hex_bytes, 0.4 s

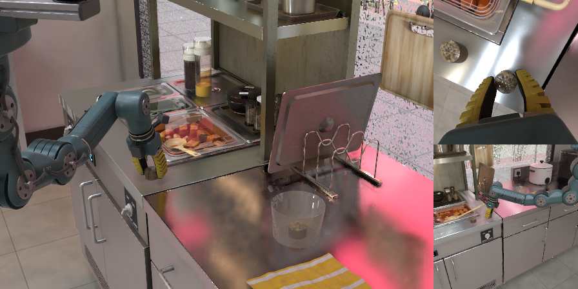R -185 735 1403, 12 95 28, 92 1 -40, 40. Base. Camera 753, 0 42 91, 100 1 0

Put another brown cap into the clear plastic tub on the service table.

8CD8CF4B9775810977AA7800800800
